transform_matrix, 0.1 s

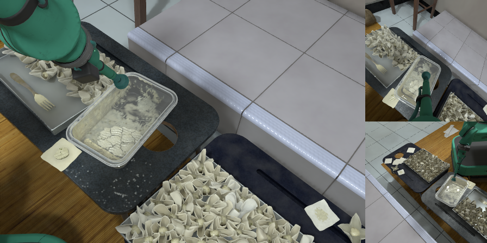R 336 503 430, 26 47 -85, 95 3 31, 40. Camera 402 -22 985, 8 60 -80, 100 -6 6
matrix: -0.165 0.952 0.258 0.336 0.884 0.027 0.467 0.503 0.438 0.305 -0.846 0.430; gripper: 0.040

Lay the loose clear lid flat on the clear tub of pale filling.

matrix: -0.185 0.938 0.292 0.336 0.846 0.000 0.533 0.503 0.500 0.346 -0.794 0.447
